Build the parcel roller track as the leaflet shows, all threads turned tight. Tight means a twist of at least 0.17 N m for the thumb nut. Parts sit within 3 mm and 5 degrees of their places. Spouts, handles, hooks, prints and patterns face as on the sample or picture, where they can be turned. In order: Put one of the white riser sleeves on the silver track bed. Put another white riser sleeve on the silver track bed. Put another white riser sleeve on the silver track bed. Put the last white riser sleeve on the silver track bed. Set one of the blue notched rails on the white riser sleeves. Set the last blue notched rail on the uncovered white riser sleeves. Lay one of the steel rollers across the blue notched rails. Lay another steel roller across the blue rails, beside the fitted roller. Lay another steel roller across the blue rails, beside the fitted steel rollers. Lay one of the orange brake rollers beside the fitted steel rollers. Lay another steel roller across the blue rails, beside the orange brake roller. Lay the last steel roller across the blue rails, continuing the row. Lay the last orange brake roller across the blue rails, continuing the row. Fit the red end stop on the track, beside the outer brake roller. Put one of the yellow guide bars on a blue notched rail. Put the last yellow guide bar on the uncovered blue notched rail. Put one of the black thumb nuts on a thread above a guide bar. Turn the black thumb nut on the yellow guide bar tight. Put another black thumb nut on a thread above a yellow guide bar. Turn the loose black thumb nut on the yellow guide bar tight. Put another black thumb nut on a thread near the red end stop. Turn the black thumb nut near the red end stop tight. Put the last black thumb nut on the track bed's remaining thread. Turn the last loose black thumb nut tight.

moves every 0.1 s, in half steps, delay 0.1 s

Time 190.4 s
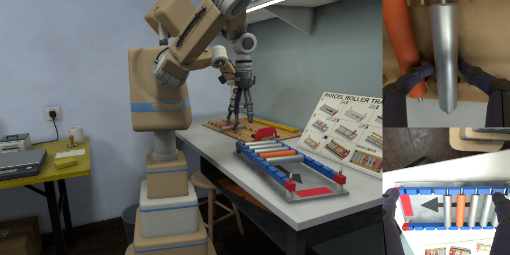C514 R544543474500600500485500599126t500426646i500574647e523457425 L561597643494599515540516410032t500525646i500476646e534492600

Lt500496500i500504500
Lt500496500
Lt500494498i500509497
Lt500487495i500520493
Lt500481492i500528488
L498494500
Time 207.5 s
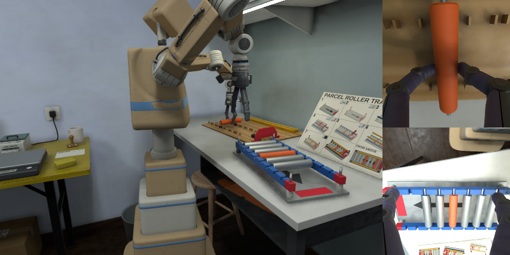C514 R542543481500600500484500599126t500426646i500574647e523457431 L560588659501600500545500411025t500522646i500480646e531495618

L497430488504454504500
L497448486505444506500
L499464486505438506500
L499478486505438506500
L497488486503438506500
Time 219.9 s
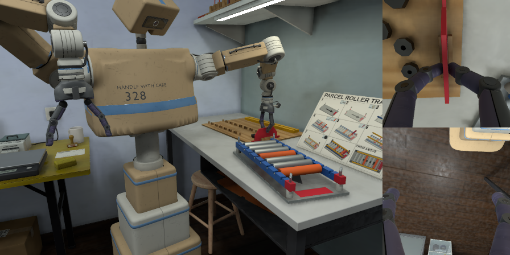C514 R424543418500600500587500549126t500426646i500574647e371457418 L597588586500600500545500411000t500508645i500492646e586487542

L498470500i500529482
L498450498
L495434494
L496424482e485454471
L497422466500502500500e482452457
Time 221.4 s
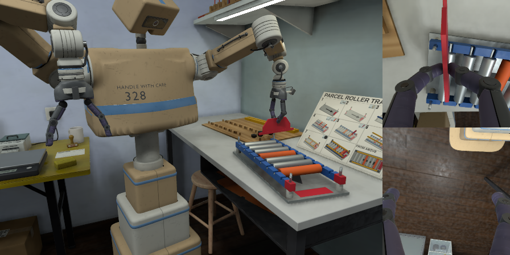C514 R424543418500600500587500549126t500426646i500574647e371457418 L596564537500600501536501407000t500508645i500492646e567473499

L495496396500506500500
L495496396e444498455
L495496396500504500500e449496464
L497496398500506500500
L497496396498506500500
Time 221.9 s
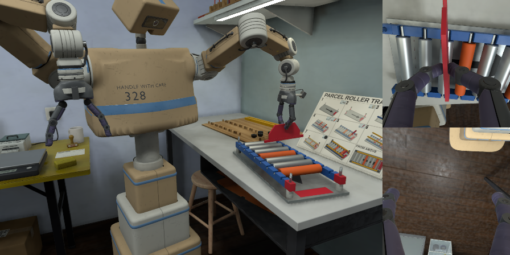C514 R424543418500600500587500549126t500426646i500574647e371457418 L595564508500600503532503405000t500508645i500492646e552473484

L497498396498506500500
L497498396500506500500
L495496398500506500500
L495496398498506500500
L497498400498506500500
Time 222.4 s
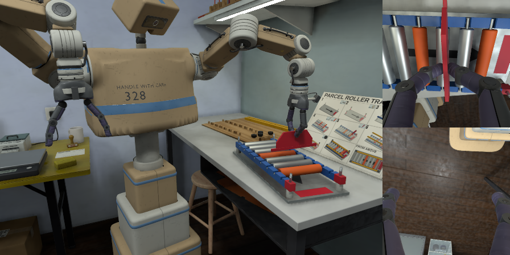C514 R424543417500600500587500549126t500426646i500574647e371457418 L594564480500600504526504404000t500508645i500492646e543475478

L497498398500506500500
L497496402500504500500
L498496414498504500500
L498498430498504500500
L498498452
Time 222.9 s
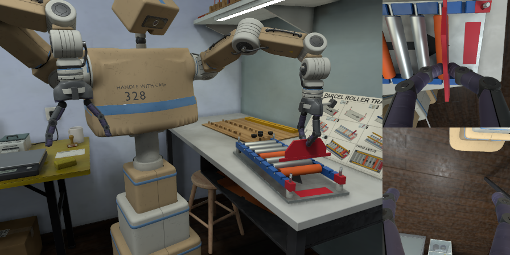C514 R424543417500600500587500549126t500426646i500574647e371457418 L593564453499600505522505402000t500508645i500492646e547478479

L499496472498502498500
L499496486
L498498496498500500500
hold
hold
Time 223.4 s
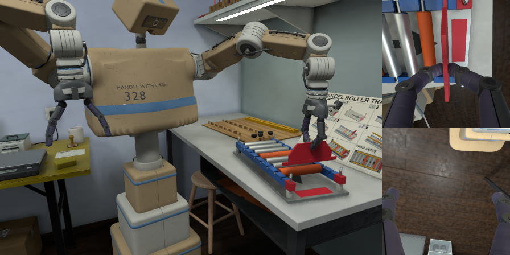C514 R424543417500600500587500549126t500426646i500574647e371457418 L593564447500600504521504402000t500508645i500492646e551481480

hold
hold
hold
L499498506
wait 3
L497510506
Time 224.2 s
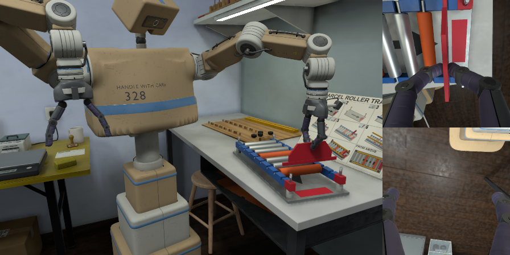C514 R424543417500600500587500549126t500426646i500574647e371457418 L593564447500600504521504402000t500508645i500492646e551481480

L497522506500502500500
L498534504
L498538502
L498534504
L498526504
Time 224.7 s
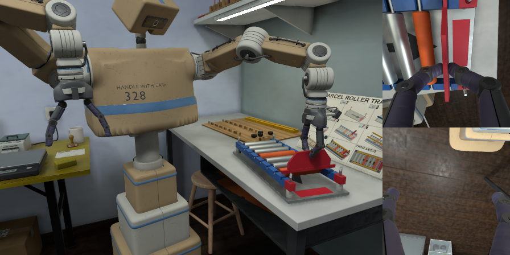C514 R424543417500600500587500549126t500426646i500574647e371457418 L593572448500600504520504402000t500508645i500492646e551485479

L498518502
L496514502t500485493i500523488
L496510504t500495498i500508497
L498506504t500501500i500499500
Lt500503500i500497500
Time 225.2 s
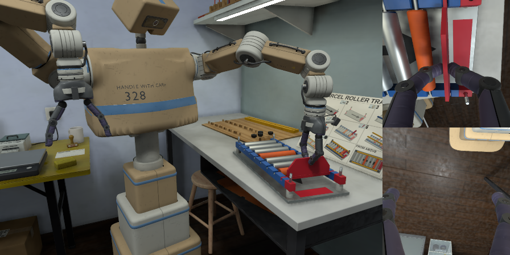C514 R424543417500600500587500549126t500426646i500574647e371457418 L593577448500600504520504402001t500509646i500491646e551488478

Lt500505500i500495500
Lt500509500i500492500
hold
Lt500504500
L498494502i500498500
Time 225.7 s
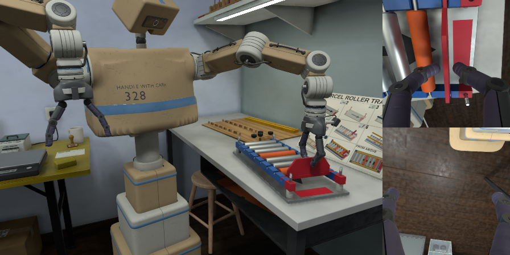C514 R424543417500600500587500549126t500426646i500574647e371457418 L593577448500600504520504402018t500518646i500483646e551489478

L498484504
L499472508500498500500
L500460524500494500500
L506454544500488500500t500505500i500496500
L510464569498480500500
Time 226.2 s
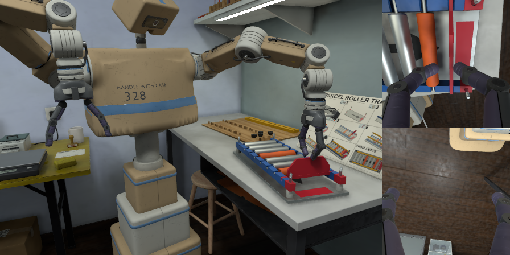C514 R424543417500600500587500549126t500426646i500574647e371457418 L594571451500600504523504403020t500518646i500482646e550485478

L514476591498474500500
L517488601500470500500
L520494607500468500500
L520498609498468500500
L520498611498466498500
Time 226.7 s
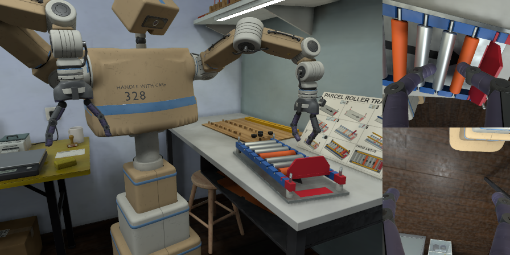C514 R424543417500600500587500549126t500426646i500574647e371457418 L598567476499600501547501412028t500523646i500478647e547477479

L520498609500468498500
L520498609500468498500
L520498607500468498500
L520498609500468500500
L520498609500468500500
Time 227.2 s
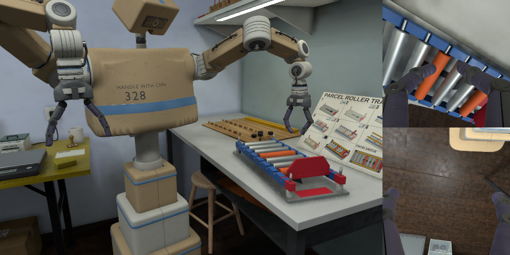C514 R424543418500600500587500549126t500426646i500574647e371457418 L604567505501600499572499431028t500523646i500478647e556476486

L520498607500468498500
L519496605500468498500
L518496607500468498500
L518498607500468498500
L518498607500468496500
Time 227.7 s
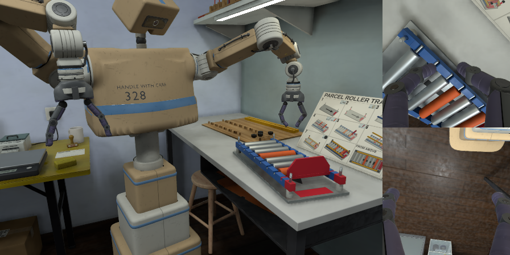C514 R424543418500600500587500549126t500426646i500574647e371457418 L609567533502600498589497455028t500523646i500478647e570475500

L518498607500466496500
L520496607500466498500
L520496609500468498500
L518498607500468496500
L518498607502468496500
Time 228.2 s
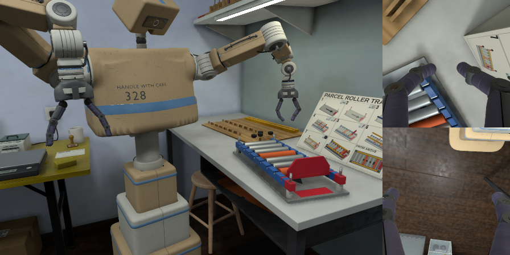C514 R424543418500600500587500549126t500426646i500574647e371457418 L615567562504600498599495485028t500523646i500478647e580475522

L517496605502468496500
L517496605502468496500
L517496605502468496500
L514496591500472498500
L511496575500476498500
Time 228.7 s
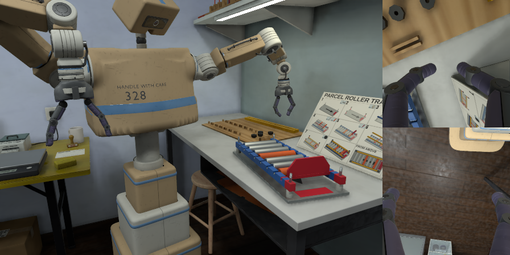C514 R424543418500600500587500549126t500426646i500574647e371457418 L621567590507600501599493514028t500523646i500478647e583478548

L509498551502484496500
L505498536502490498500
L502496518
hold
hold
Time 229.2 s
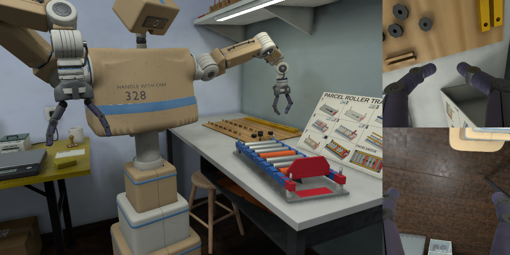C514 R424543418500600500587500549126t500426646i500574647e371457418 L623567601507600501597493525028t500523646i500478647e581481561

hold
hold
L496496500500498498500
B499503502
L498496500500500500500 B496510509
B491521519
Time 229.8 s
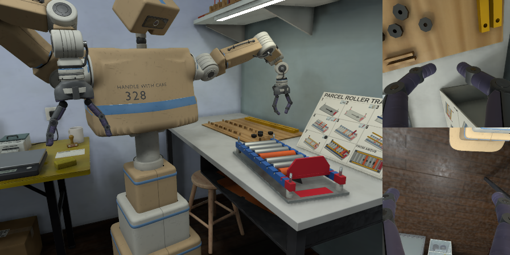C514 R424543418500600500587500550126t500426646i500574647e371457418 L622567601508600502596492526028t500523646i500478647e581481561

B487531528
B484537534
B482541538
B482542539
B483538535
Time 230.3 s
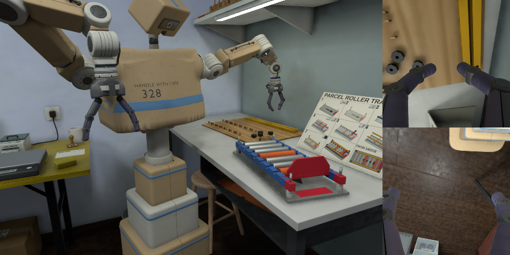C514 R445543431500600500581500559126t500426646i500574647e392457425 L623567634507600502593492536028t500523646i500478647e586481590

B486533530
B490523521
B495512512
hold
hold
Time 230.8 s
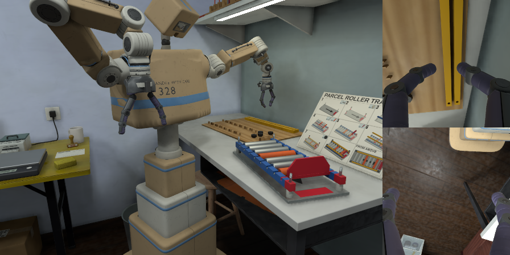C514 R462543444500600500575500566126t500426646i500574647e410457433 L620567664507600503589492544028t500523646i500478647e587480615

hold
hold
hold
hold
hold
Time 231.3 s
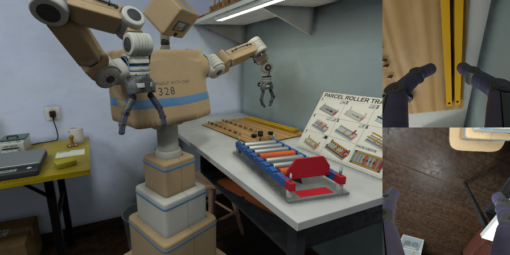C514 R462543443500600500575500566126t500426646i500574647e410457433 L620567663507600503589492544028t500523646i500478647e587481616

hold
hold
L498500500
L496510502
L496524502
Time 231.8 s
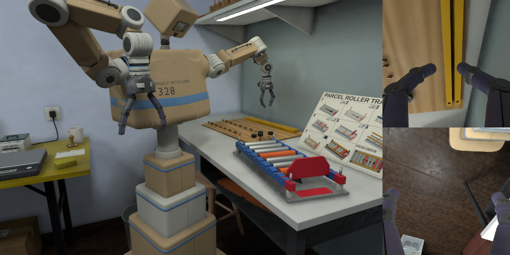C514 R462543443500600500575500566126t500426646i500574647e410457433 L619567663507600503589492544028t500523646i500478647e587481615

L498540504
L499552506
L497544506
L496528504
L496514500
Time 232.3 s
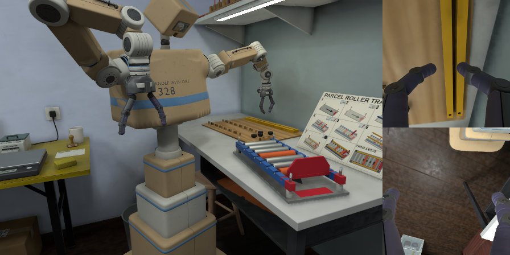C514 R462543443500600500575500566126t500426646i500574647e410457433 L619578664507600503589493544028t500523646i500478647e588488618

L498504500
L498500500500498500500
hold
hold
hold
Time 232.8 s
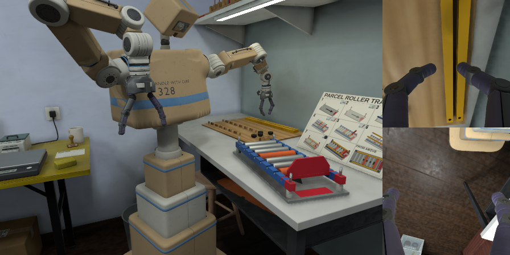C514 R462543443500600500575500566126t500426646i500574647e410457433 L620581664507600503589493545028t500523646i500478647e588489618

hold
hold
L498494498
hold
L496496498
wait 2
L498506500
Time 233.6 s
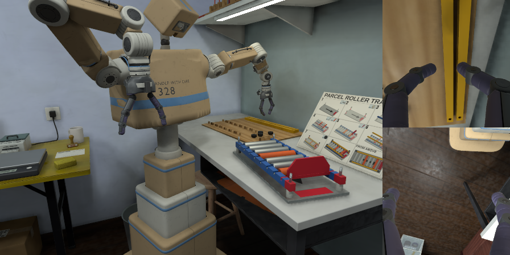C514 R462543443500600500575500566126t500426646i500574647e410457433 L619581664507600503589492545028t500523646i500478647e588489618

L498518500
L496532502502502498500
L496540500
L496540500
L498534500
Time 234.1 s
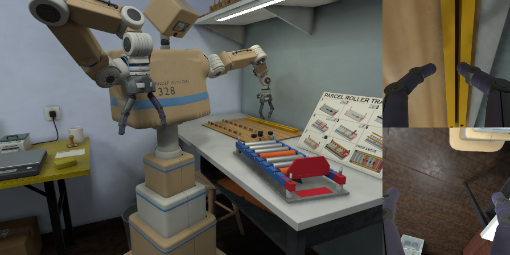C514 R462543443500600500575500566126t500426646i500574647e410457433 L619588664507600504589492544028t500523646i500478647e588492619

L498526500
L498516500
L498510500
L496504500
L494500499500500502500
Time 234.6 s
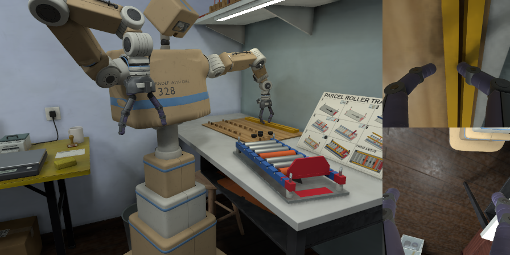C514 R462543443500600500575500566126t500426646i500574647e410457433 L619595664508600504589492544028t500523646i500478647e588496620

L488498495498500504500
L479496492497500506500
L475496488495500507500t500499501
L477496488497500506500
L481494492497500506500
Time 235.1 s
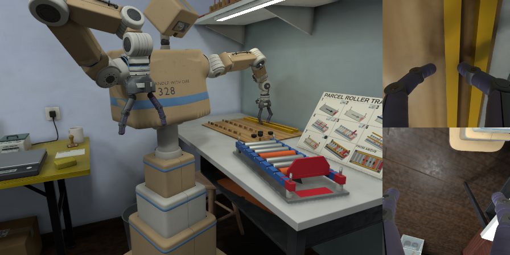C514 R462543443500600500575500566126t500426646i500574647e410457433 L616595662504600502590496544029t500523646i500478647e588496620

L494492499
L504492504498500502500
L506492503
hold
hold
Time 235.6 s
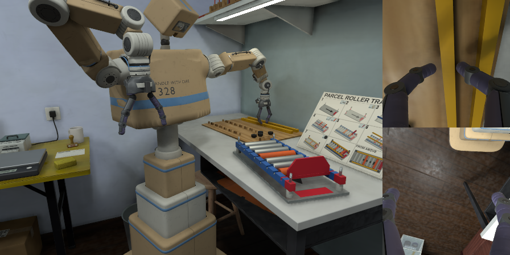C514 R462543443500600500575500566126t500426646i500574647e410457433 L615594662500600500590500544028t500522647i500478647e587496621

L498496500
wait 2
L498504502500498500500
L498510502500494500500
L498514500
L500512500t500494499i500505500
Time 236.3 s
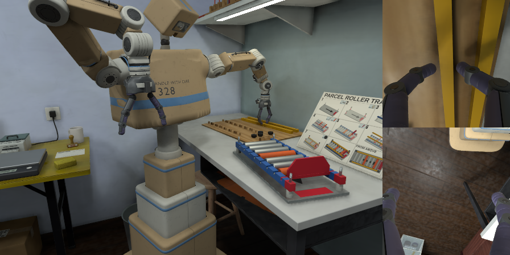C514 R462543443500600500575500566126t500426646i500574647e410457433 L615595662500600500589500546028t500522647i500478647e587497622

L498510500
L496506500t500494500i500505500
Lt500495500i500505500
Lt500501500i500505500
Lt500495498i500508497
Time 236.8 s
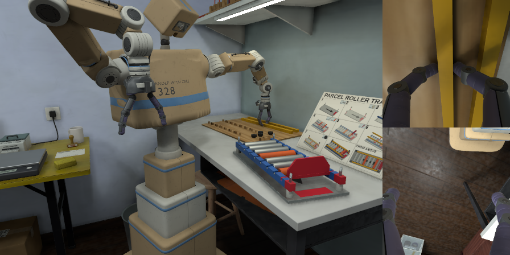C514 R462543443500600500575500566126t500426646i500574647e410457433 L616598662500600500588500547017t500516646i500483647e587498622

Lt500484493i500523489
Lt500473486i500536479
Lt500471484i500538476
L496496500i500539476
L496484500
L498466500
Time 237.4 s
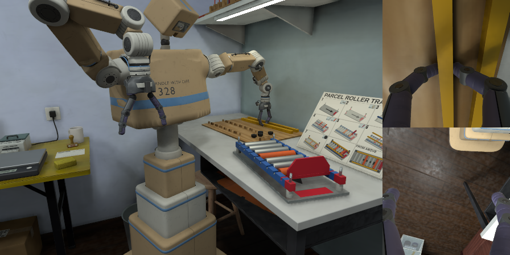C514 R462543443500600500575500566126t500426646i500574647e410457433 L616598662500600500588500547013t500514645i500485646e587498622

L498444498
L498424498
L497406492
L496400482
L494412460500502502500
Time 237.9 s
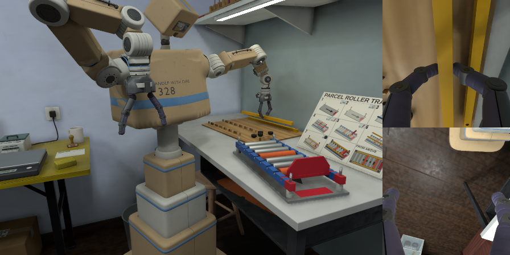C514 R462543443500600500575500566126t500426646i500574647e410457433 L616583661501600500588499547013t500514645i500485646e588489618

L494430438500504502500
L496454416500504500500
L495476398498506500500
L494490390498506502500
L494496390498506502500
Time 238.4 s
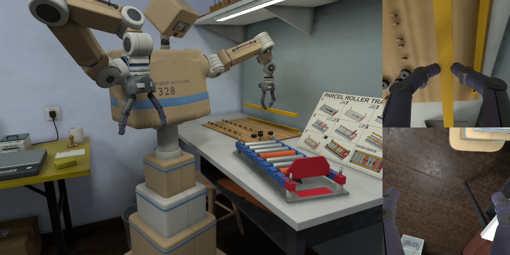C514 R462543443500600500575500566126t500426646i500574647e410457433 L615567643501600501590499544013t500514645i500485646e592476597

L492498388500506500500
L492496386500506500500
L494496388
L494496388498504502500
L494496390498506500500
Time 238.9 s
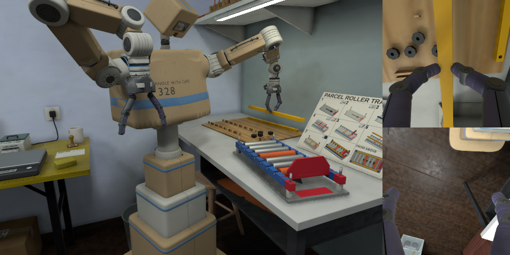C514 R462543443500600500575500566126t500426646i500574647e410457433 L614567613501600501592499540013t500514645i500485646e592473569

L494496390498506500500
L494496388498506500500
L494496390498506500500e455490428
L494496390500506500500e452492434
L494494388500506500500
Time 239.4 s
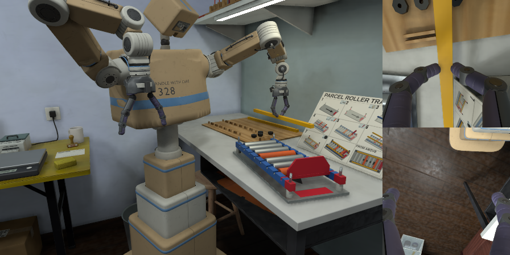C514 R462543443500600500575500566126t500426646i500574647e410457433 L614567583501600500594499535013t500514645i500485646e582471546

L494494392498504500500
L494496392498504500500
L496496390498506500500
L496496388498506500500
L494496392498506500500
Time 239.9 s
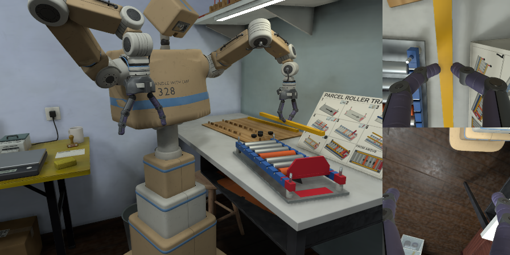C514 R462543443500600500575500566126t500426646i500574647e410457433 L613567552500600501595499530013t500514645i500485646e569471531

L494498392498506500500
L496498392500506500500
L496496390
L496496388498504498500
L496496392496506498500
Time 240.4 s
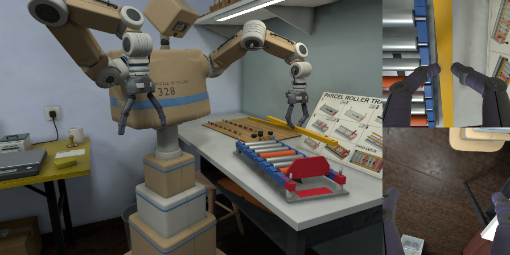C514 R462543443500600500575500566126t500426646i500574647e410457433 L612567522500600501597500525013t500514645i500485646e561474524

L498496406
L497496424498504500500
L497496448e518526500
L499496466e514524499
L499496484e512516501
